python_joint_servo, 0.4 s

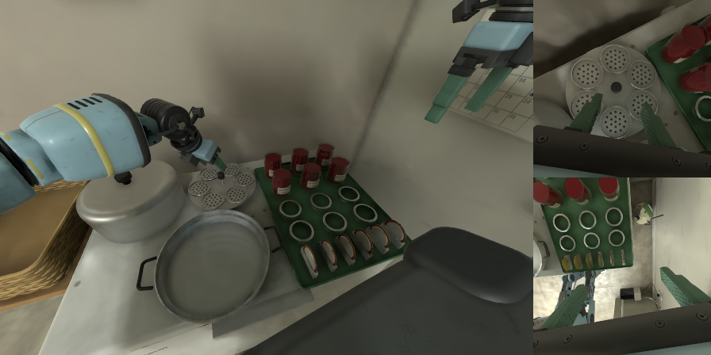R joints 38 118 9 104 123 -104 17, 337 -482 361, 0 0 -100, 0 -100 0, 110. L joints 123 3 -105 60 -78 55 7, 649 -67 143, 30 -35 -89, -76 -65 0, 58. Torso joints 430. Base. Camera 177 -34 496, 67 -30 -68, -41 -91 0
right.servo_j([0.659, 2.063, 0.154, 1.811, 2.153, -1.816, 0.296])
right.gripper.move(0.110)
left.servo_j([2.154, 0.047, -1.830, 1.046, -1.358, 0.967, 0.114])
left.gripper.move(0.058)
torso.move(0.430)
base.move(0.000, 0.000, 0.000)

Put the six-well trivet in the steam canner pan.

left.servo_j([2.126, 0.024, -1.883, 1.035, -1.428, 0.894, 0.273])
